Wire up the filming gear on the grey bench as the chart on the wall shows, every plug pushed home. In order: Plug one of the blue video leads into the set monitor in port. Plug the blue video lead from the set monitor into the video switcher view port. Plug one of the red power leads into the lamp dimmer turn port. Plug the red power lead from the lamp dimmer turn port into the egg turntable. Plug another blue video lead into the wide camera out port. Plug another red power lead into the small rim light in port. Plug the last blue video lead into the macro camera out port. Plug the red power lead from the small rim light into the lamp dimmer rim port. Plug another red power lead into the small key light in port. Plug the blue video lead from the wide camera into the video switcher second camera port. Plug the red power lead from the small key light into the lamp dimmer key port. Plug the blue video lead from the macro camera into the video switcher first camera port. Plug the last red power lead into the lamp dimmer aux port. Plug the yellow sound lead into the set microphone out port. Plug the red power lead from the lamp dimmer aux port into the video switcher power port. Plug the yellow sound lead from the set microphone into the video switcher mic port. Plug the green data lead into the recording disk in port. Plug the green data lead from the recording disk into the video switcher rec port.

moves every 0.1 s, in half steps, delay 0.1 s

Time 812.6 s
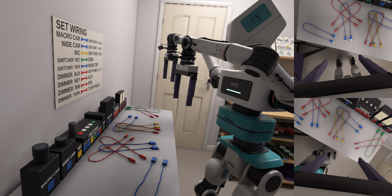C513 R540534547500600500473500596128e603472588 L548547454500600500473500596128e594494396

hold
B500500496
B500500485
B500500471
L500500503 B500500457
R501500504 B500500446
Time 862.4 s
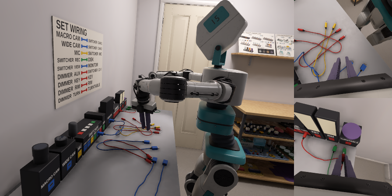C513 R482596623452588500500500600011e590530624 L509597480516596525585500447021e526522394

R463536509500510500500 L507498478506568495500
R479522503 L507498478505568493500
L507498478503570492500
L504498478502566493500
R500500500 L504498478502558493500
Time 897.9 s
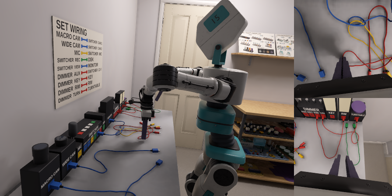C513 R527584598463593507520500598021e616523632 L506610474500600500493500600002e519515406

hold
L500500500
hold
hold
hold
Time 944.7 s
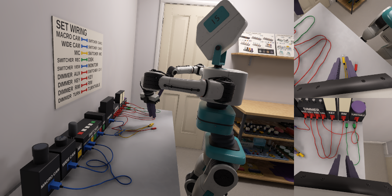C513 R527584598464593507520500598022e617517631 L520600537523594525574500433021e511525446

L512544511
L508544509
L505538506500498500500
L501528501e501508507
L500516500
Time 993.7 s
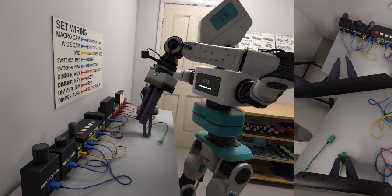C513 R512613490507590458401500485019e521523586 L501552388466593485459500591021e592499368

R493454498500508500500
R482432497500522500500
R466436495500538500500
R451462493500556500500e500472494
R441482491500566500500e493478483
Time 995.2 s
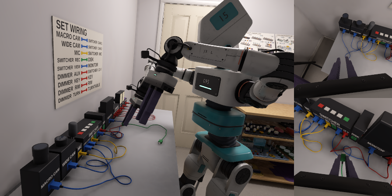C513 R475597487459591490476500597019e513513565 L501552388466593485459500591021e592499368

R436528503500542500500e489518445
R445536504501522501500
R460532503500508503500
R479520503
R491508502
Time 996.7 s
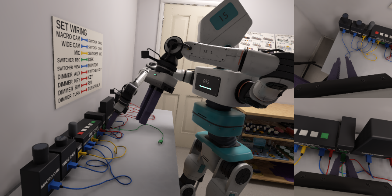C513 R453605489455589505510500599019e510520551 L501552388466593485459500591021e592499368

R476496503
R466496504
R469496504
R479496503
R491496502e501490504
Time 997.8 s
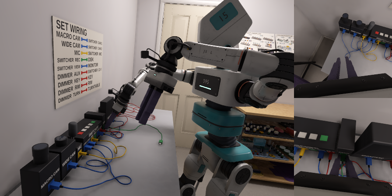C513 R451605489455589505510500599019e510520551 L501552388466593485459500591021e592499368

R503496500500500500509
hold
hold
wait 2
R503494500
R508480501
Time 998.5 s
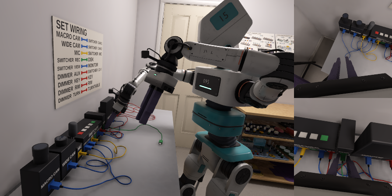C513 R451604489455589505510500599028e510520551 L501552388466593485459500591021e592499368

R526464496500494500500
R549452492500482500500
R569458487499470499500
R579474484500460497500e511472543
R585488481501454499500e512476540
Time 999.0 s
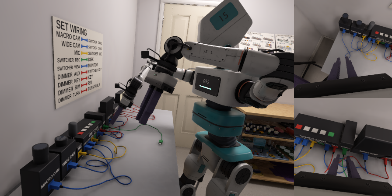C513 R461595487455589498497500600028e512514558 L501552388466593485459500591021e592499368

R589494480501452499500
R590496482500452497500
R589496483500452497500
R590496482500452497500
R590496482502452496500e507494517
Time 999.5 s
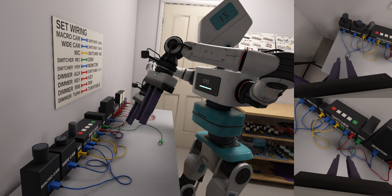C513 R485592482460589479454500589028e514511568 L501552388466593485459500591021e592499368

R592496483503452497500e506490513
R590496484501452499500e506492513
R592496483500452497500e505494509
R593498485500454497500e503494500
R589506486501460499500
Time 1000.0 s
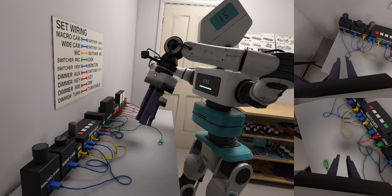C513 R511591478475590465419500559028e516509572 L501552388466593485459500591021e592499368

R582520487501470499500
R564526488500482500500
R542524493
R521516497
R508508501
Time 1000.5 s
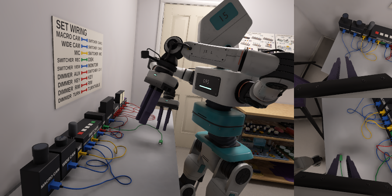C513 R530596474483590461408499538028e514511567 L501552388466593485459500591021e592499368

hold
R500500500
hold
R499506499500498500500
R499516499500494500500
R500528497501488499500
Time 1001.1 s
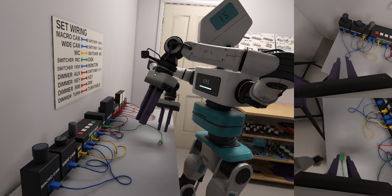C513 R531597474483590461408500538028e514512566 L501552388466593485459500591021e592499368

R502538496500484497500
R500544497499484499500
R501546499499486501500e496522496
R501540499500492500500e496520490
R501530499500496500500e498520491
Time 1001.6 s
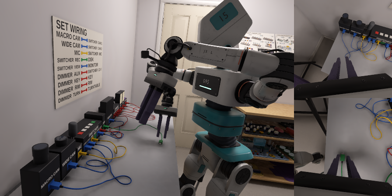C513 R531608474489591459403500525028e513518566 L501552388466593485459500591021e592499368

R500522500
R500516500
R500510500
hold
R500504500
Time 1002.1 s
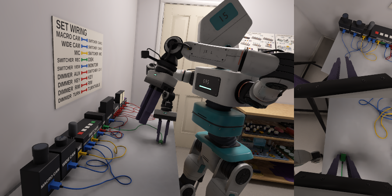C513 R531613473490590459403500524028e512522565 L501552388466593485459500591021e592499368

hold
hold
R500504500500500500472
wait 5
R497496500
R497480500
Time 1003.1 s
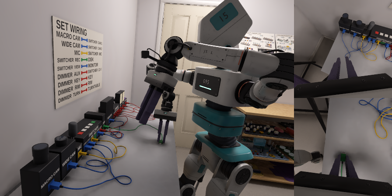C513 R531613473490590458403500523019e512522565 L501552388466593485459500591021e592499368

R495454497500504500500
R485428495500510500500
R465422491501522499500e508444503
R443434484501534499500e507450486
R426450477500544500500
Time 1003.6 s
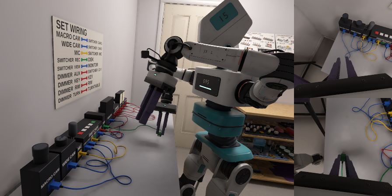C513 R528601473488590459404500529019e514512567 L501552388466593485459500591021e592499368

R421462477500548500500
R418468476500550500500
R418474476500550500500
R418482476500550503500e496488450
R416492478500552503500e497494442
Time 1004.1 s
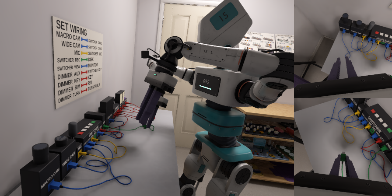C513 R508589467473591469426501567019e513507558 L501552388466593485459500591021e592499368

R416500478500552503500e497500439
R419508478500552500500e497510436
R419516478500550500500e498516435
R419522478500550503500
R419530481500548503500
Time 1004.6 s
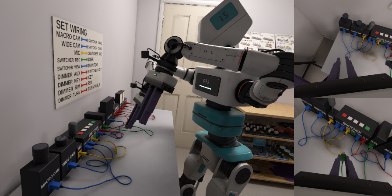C513 R485589460461591486466500594019e512508540 L501552388466593484459500591021e592499368

R420536482500546503500
R424542487500538503500
R430548493499524501500
R443546499499510501500
R462534502
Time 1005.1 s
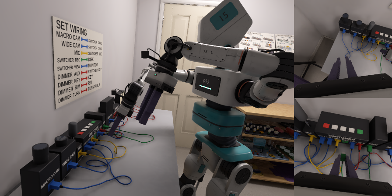C513 R462600456459591504509500600019e514520522 L501552388466593485459500591021e592499368

R477520501500500503500
R490508501
hold
hold
R487500503501498504500
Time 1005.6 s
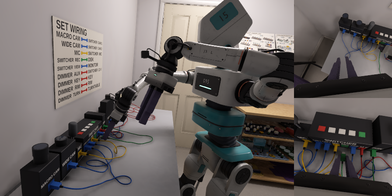C513 R456605456458591504511500599019e515525519 L501552388466593485459500591021e592499368

R474500504501498507500e503494497
R474500504500500506500e502498493
R480498502
R486500502
R486500502
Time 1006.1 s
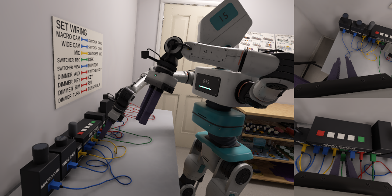C513 R452605457455589504510500599019e515525519 L501552388466593485459500591021e592499368

R487500501
R484498500
R476496503
R466496504
R469496504
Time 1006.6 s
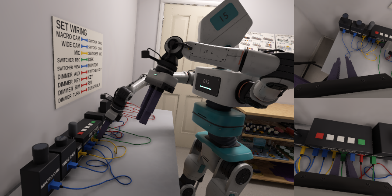C513 R449605457456590504510500600019e516527517 L501552388465593485459500591021e592499368

hold
R491498502
R501498501
R503498500
R503498500
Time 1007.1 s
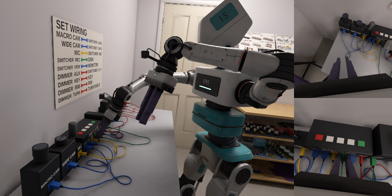C513 R448605457455589504510500599019e516527517 L501552388466593485459500591021e592499368

R503498500
hold
R503498500500500500510
R503498500500500500509
hold
hold
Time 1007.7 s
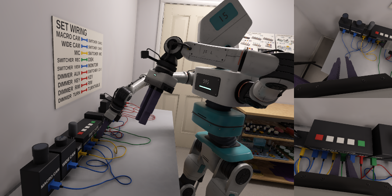C513 R448605457455589504510500599027e516527517 L501552388466593485459500591021e592499368

R503496500
R506486500
R513470502
R530452516501498499500
R547442536500496497500e485436564
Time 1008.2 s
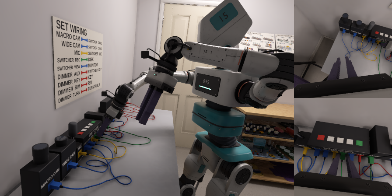C513 R450600458455589504510500600028e515524519 L501552388466593485459500591021e592499368

R557446559500494497500
R561458575502494496500
R563468580500492494500
R564470582500492494500
R566470583500494494500e512464599
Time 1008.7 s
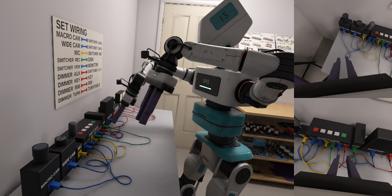C513 R466587475456590501503501600028e512509543 L501552388466593485459500591021e592499368

R566470583502494493500e520468595
R566472583502492493500e524478594
R564470582502492493500e530484594
R564470585502492496500e537488593
R564472582502492496500e541494592
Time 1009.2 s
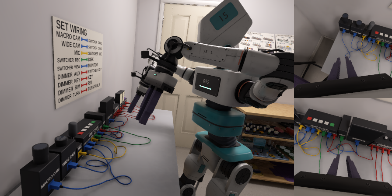C513 R484578498459591497495501600028e518502570 L501552388466593485459500591021e592499368

R559474576502494493500e543500582
R550476565502494493500
R537484548
R525490531
R512496516
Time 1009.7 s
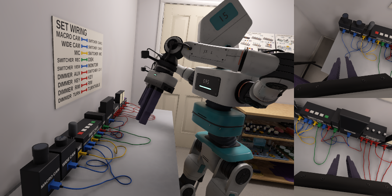C513 R497572515462592495490501600028e529503592 L501552388466593485459500591021e592499368

R504498504501498499500
R500500500
hold
hold
hold
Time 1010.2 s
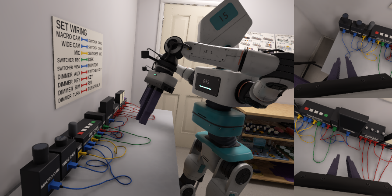C513 R498572516463593496489500599028e530503593 L501552388466593485459500591021e592499368

hold
hold
hold
hold
hold
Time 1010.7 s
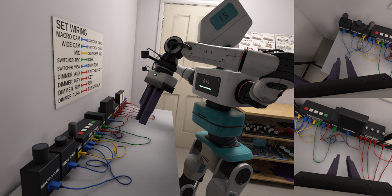C513 R498572516463593496489500599028e530503593 L501552388466593485459500591021e592499368

done
